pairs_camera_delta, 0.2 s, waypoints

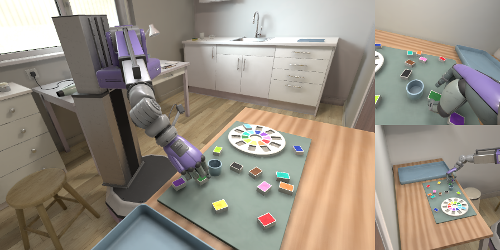R 42 133 568, 38 67 64, 59 36 -72, 16, tips 15 23 122, 15 72 123, 7 36 87, -9 31 78, -18 33 70. Base. Camera 1245, -6 -87 -48

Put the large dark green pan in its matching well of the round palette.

position x=-3 y=+4 z=-1 rotation rx=+0.0 ry=-0.2 rz=-0.1 grip=-1 thumb thumb_x=+0 thumb_y=+0 thumb_z=+0 index index_x=+0 index_y=+0 index_z=+0 middle middle_x=+0 middle_y=+0 middle_z=+0 ring ring_x=+0 ring_y=+0 ring_z=+0 little little_x=+0 little_y=+0 little_z=+0 | base forward=+0 left=+0 turn_left=+0.0
